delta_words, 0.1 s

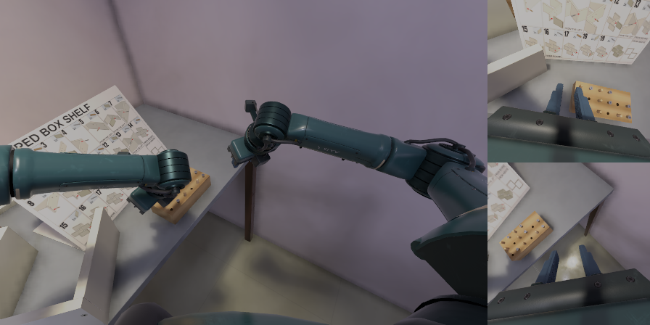R 0 405 459, -25 85 46, 87 -1 50, 40. L -245 448 365, -55 77 32, 49 -1 87, 23. Base. Head -22 42. Camera 580, 0 67 74, 100 0 0

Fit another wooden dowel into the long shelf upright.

R right 0 L right 10 down 19 away 32 tipaway 2 cw 9 tipleft 3 B500500500
